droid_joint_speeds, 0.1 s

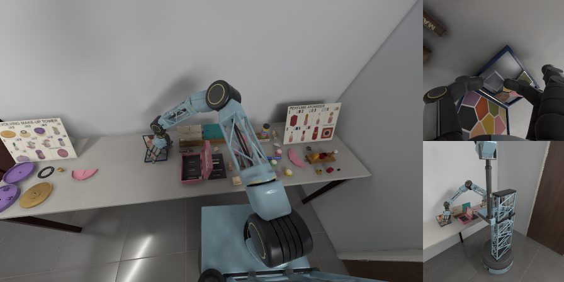R joints -12 67 46 84 129 -43 113, 645 533 832, -2 18 -98, -74 66 13, 38, tips 0 -32 158, 30 106 171, 0 30 160, -30 106 170. Torso joints 559. Base. Camera 16 200 1705, 63 -3 -78, -5 -100 0

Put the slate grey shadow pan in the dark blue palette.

[-0.03, -0.01, -0.03, 0.01, 0.00, 0.03, 0.10, 0.85, 0.000, 0.000, 0.000, 0.000, 0.000, 0.000, 0.000, 0.000, 0.000, 0.000, 0.000, 0.000, 0.000, 0.000, 0.000, 0.00]
